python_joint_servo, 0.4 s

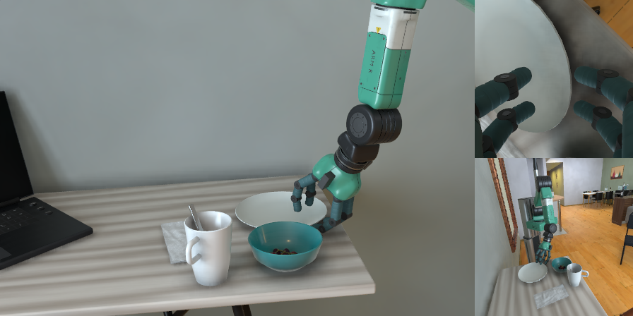R joints 35 49 123 -113 28 -15, 389 -362 786, 1 -53 -85, -1 85 -53, 38, tips 19 -27 147, 18 27 146, -18 27 146, -18 -27 146. Torso joints 773. Camera 1299 377 1334, -65 -68 -34, -71 70 -4
arm.servo_j([0.611, 0.852, 2.141, -1.971, 0.484, -0.260])
arm.gripper.move(0.038)
arm.move_thumb(0.019, -0.027, 0.147)
arm.move_index(0.018, 0.027, 0.146)
arm.move_middle(-0.018, 0.027, 0.146)
arm.move_ring(-0.018, -0.027, 0.146)
torso.move(0.773)

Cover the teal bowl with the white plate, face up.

arm.servo_j([0.622, 0.873, 2.127, -1.999, 0.486, -0.241])
